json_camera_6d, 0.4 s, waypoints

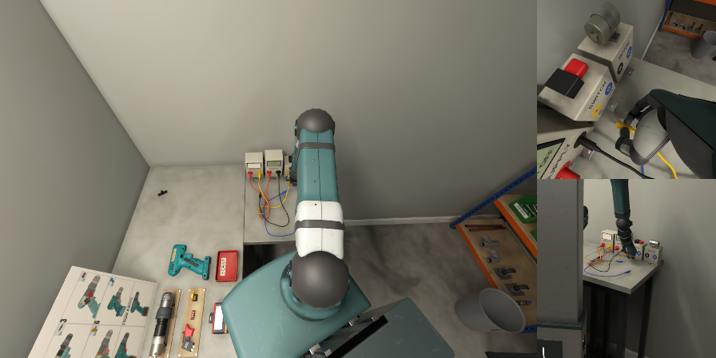R 98 13 1136, -57 10 81, 79 33 52, 0, tips 17 36 106, 19 57 108, 7 45 62. Base. Camera 950, 0 -60 -80
{"arm": {"position": [0.098, 0.013, 1.136], "rotation": [0.214, -0.940, 0.266, 0.793, 0.326, 0.515], "gripper": 0.000, "thumb": [0.017, 0.036, 0.106], "index": [0.019, 0.057, 0.108], "middle": [0.007, 0.045, 0.062]}, "base": [0.000, 0.000, 0.000]}

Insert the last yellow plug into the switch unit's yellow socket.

{"arm": {"position": [0.099, 0.015, 1.139], "rotation": [0.212, -0.941, 0.263, 0.795, 0.322, 0.513], "gripper": 0.000, "thumb": [0.018, 0.045, 0.101], "index": [0.021, 0.046, 0.101], "middle": [0.007, 0.046, 0.062]}, "base": [0.000, 0.000, 0.000]}
